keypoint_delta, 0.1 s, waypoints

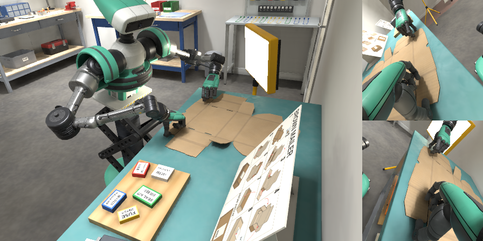R -59 617 910, 8 99 6, 65 -10 76, 29, tips 16 17 107, 16 78 108, 6 44 74, -10 40 66, -21 39 60. L 104 612 1179, -4 99 -10, 40 11 91, 29, tips 16 -17 107, 16 -77 107, 6 -44 75, -10 -40 66, -21 -39 59. Base. Camera 616, -3 53 85, 100 5 0

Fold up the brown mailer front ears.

R501502502498500498504499505t499500500i500500500m500500500r500501500l500500500 L498500500501500498502500498t500500499i500500500m500500500r500500500l500500500 B500501500
